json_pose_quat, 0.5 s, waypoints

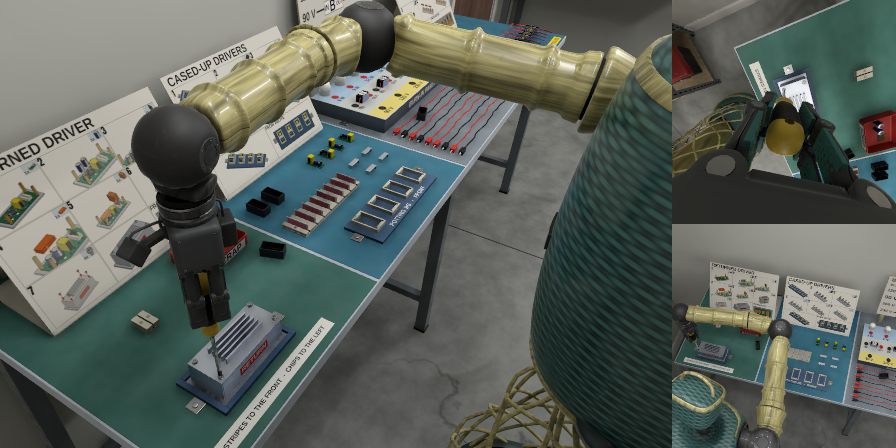R 565 313 216, -1 0 -100, 79 -61 0, 31. Base. Camera 197 647 726, 37 -69 -62, -87 -49 3
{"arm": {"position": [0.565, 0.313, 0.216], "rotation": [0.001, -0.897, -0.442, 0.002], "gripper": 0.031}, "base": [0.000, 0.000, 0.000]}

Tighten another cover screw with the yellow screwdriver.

{"arm": {"position": [0.565, 0.313, 0.211], "rotation": [0.002, -0.983, -0.185, 0.000], "gripper": 0.025}}
